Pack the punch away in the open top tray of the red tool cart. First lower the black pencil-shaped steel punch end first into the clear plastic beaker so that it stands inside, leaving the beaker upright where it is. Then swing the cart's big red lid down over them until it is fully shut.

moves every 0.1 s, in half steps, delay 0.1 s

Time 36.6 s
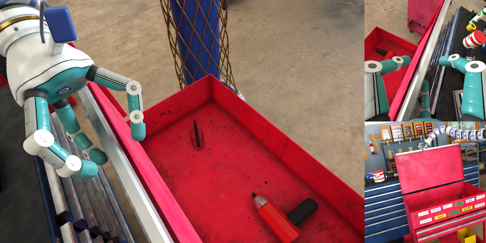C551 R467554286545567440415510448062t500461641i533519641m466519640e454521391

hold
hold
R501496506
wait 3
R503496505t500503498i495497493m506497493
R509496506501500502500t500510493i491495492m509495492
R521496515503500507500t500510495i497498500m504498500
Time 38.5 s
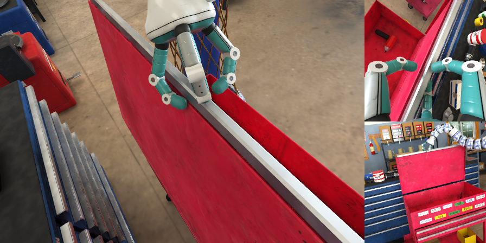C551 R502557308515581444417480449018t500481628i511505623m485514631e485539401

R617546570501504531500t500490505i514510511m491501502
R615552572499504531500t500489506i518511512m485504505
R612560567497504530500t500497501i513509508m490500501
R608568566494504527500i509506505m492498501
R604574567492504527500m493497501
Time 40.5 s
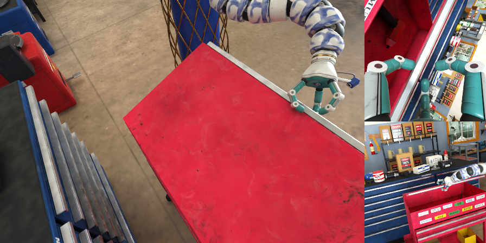C551 R571634350465545418455415473042t500470633i524514632m475514633e547604453

R524618520476476515500
R517610516479474512500t500505498
R513600513481474510500
R510586511484476509500t500505498
R506574508486478509500t500505498
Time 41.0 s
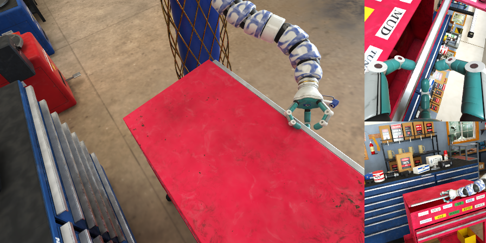C551 R576658352476526406469407482041t500471633i524514632m475514633e548620465

R503558505488482507500e516520520
R501546504493484504500e518510512
R501532504495490503500t500505497e517508506
R501524502498494501500t500505497e514506501
R500512502e511502498
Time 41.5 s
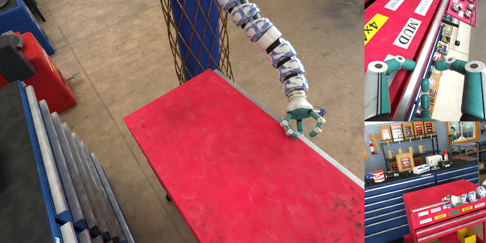C551 R576671353487517402476404486041t500471633i524514632m475514633e552626470

Re509498498
R501498502
hold
Rt500502499
R501496502t500499500i502501501m498501500
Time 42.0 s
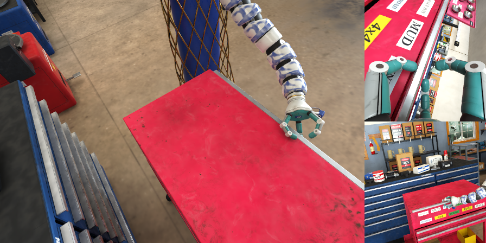C551 R577672353487517402476404486039t500474631i524514632m475514633e553626470

R511496513t500493506i509505509m491505508
R524496528t500486509
R538490550
R544484568t500494504
R542476577t500497503i501500500e473516539
R534470584t500500501e465512537
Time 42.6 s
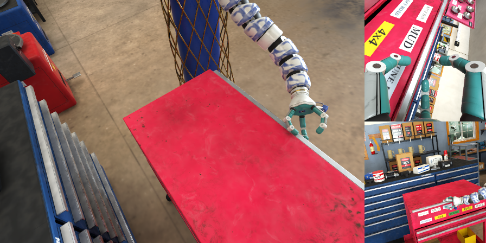C551 R582670359487518402476404486062t500461640i533519641m466519640e552627473

R530466583t500501499e466506531
R526468582e472506531
R526468572498500501500t500500499e482504527
R521474560e489504522
R512480544
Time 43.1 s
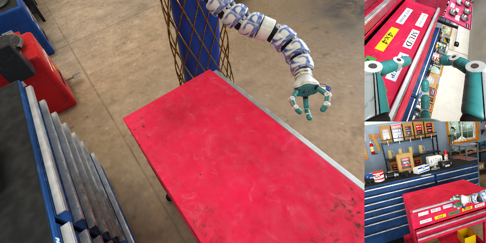C551 R589664377488519402476404485061t500462641i534519641m466519641e545629480

R510486527
hold
hold
R499498504
hold
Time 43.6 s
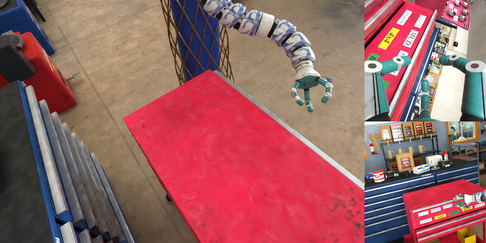C551 R591662382488518402476404485062t500461641i534519641m466519641e544629482

hold
hold
R498498500
hold
hold
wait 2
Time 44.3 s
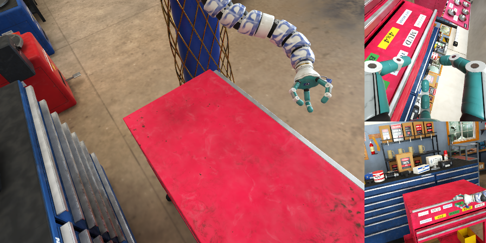C551 R591662382488518402476404486062t500461641i534519641m466519641e544629482

hold
hold
hold
hold
hold
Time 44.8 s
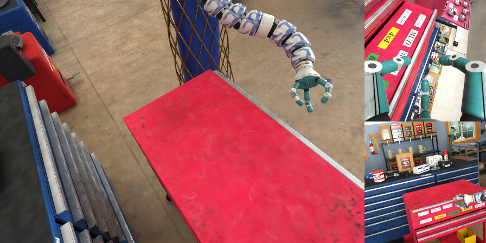C551 R591662382488518402476404486062t500461641i534519641m466519641e544629482

hold
hold
hold
hold
hold
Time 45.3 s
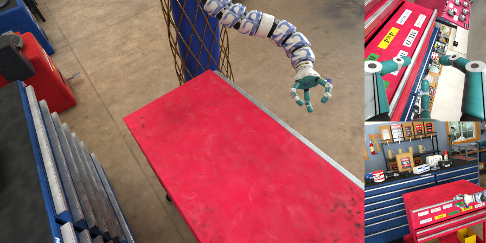C551 R591662382488518402476404486062t500461641i534519641m466519641e544629482

done
